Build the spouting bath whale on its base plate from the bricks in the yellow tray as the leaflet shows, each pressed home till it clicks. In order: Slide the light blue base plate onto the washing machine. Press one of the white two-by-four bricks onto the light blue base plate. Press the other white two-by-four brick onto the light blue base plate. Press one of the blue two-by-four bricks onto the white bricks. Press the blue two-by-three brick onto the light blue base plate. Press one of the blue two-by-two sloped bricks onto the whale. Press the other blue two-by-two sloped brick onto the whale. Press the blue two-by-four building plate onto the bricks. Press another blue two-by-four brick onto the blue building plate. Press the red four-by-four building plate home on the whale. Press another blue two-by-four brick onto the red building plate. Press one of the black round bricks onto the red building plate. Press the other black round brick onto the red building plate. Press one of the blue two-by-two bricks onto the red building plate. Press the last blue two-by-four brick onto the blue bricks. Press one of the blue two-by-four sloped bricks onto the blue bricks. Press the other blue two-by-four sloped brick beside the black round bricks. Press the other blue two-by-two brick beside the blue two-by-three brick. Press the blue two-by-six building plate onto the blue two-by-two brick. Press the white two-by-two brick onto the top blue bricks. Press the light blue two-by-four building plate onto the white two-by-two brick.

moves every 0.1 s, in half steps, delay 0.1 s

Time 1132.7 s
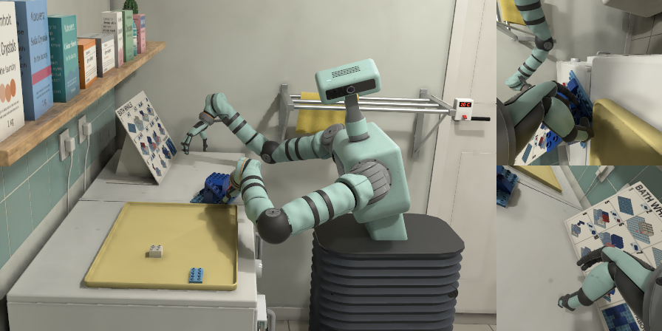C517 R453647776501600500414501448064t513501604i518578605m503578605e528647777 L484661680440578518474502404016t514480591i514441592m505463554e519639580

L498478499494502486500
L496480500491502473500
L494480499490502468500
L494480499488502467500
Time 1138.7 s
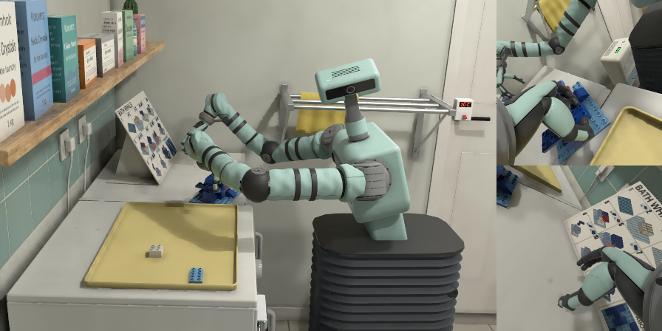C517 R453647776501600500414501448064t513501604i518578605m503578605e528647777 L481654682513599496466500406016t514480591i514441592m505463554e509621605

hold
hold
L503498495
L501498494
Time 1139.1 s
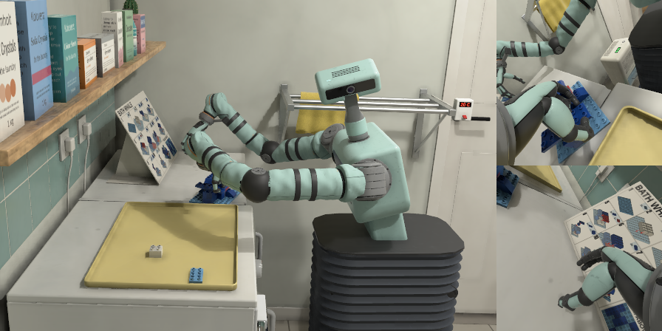C517 R453647776501600500414501448064t513501604i518578605m503578605e528647777 L481654681513599496466500406016t514480591i514441592m505463554e509621605

L499498493
L499498493
hold
L500498496
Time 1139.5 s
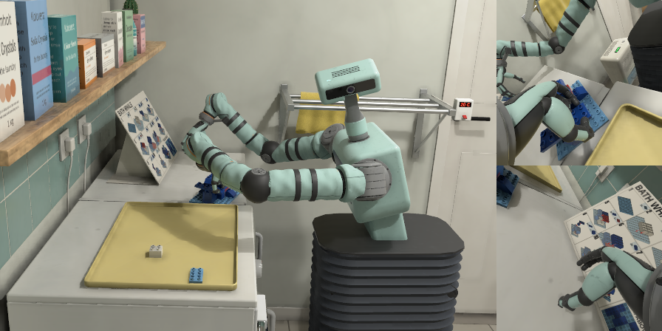C517 R453647776501600500414501448064t513501604i518578605m503578605e528647777 L480654680513599496466500406016t514480591i514441592m505463554e509621604

L500498496
L500498496
L501498494
hold
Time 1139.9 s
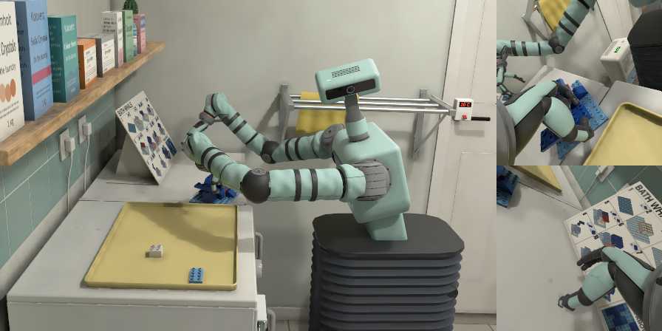C517 R453647776501600500414501448064t513501604i518578605m503578605e528647777 L480655680513599496466500406016t514480591i514441592m505463554e509621604

L503498495
L503498495
hold
hold
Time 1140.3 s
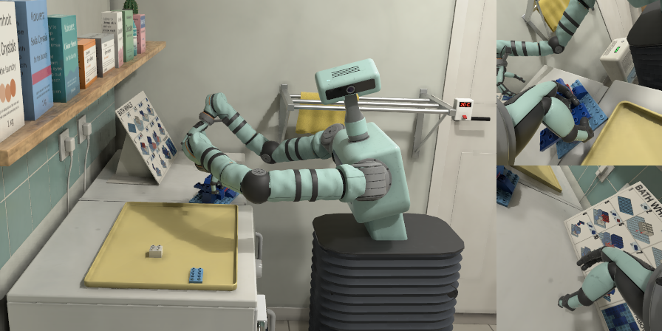C517 R453647776501600500414501448064t513501604i518578605m503578605e528647777 L480655679513599496466500406016t514480591i514441592m505463554e509621604

hold
L504494497
L504490497t500494498i501506497m500500499
Lt500498499i500502499
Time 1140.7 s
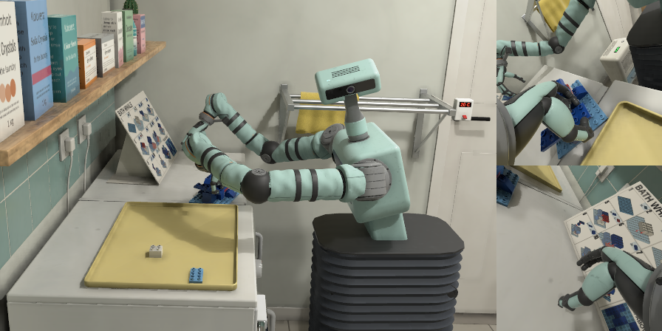C517 R453647776501600500414501448064t513501604i518578605m503578605e528647777 L480654679513599496466500406016t514480591i514441592m505463554e509621603

Lt500501500i500499500m500500501
Lt500502500i500498500m500500501
Lt500503500i500497500
Lt499504500i499496500m500500501
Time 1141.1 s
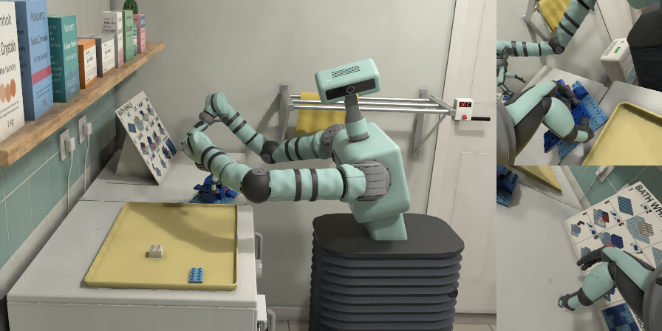C517 R453647776501600500414501448064t513501604i518578605m503578605e528647777 L480654679513599496466500406018t514482591i514440592m505463554e509621603

Lt499505500i499495500m500501504
Lm500500505
Li499497500m500500505
Lt500501500m500500505
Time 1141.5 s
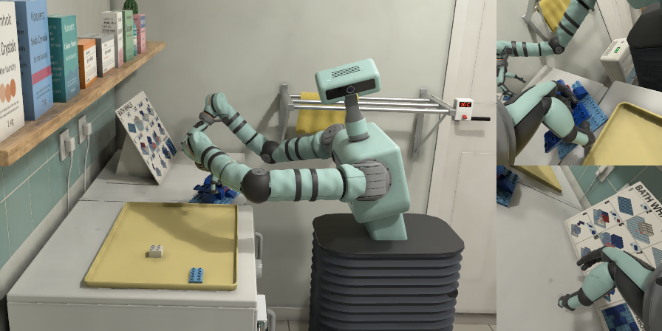C517 R453647776501600500414501448064t513501604i518578605m503578605e528647777 L480654679513599496466500406025t513487591i514435592m505463558e509621603

hold
Li500499499
hold
Li500499499
L501494498
L501488498
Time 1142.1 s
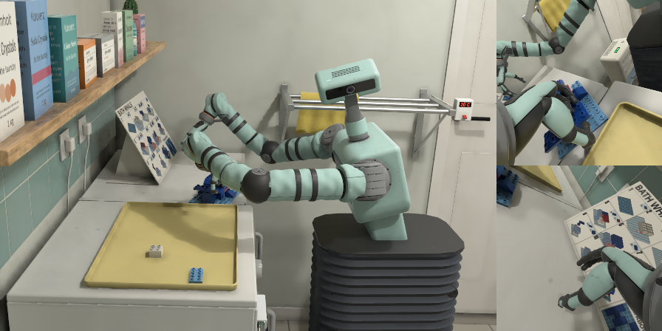C517 R453647776501600500414501448064t513501604i518578605m503578605e528647777 L480654679513599496466501406026t513487591i513434591m505463562e509621603

L504478497
L504454497i500500501
L504436497i500501501
L504454497
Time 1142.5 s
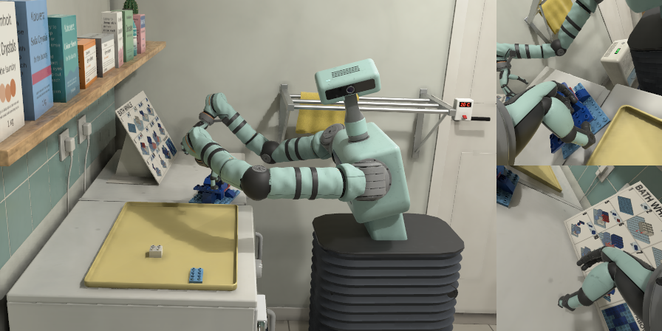C517 R453647776501600500414501448064t513501604i518578605m503578605e528647777 L480649679513599496466500406026t513487591i513433591m505463562e509618604

hold
hold
hold
hold
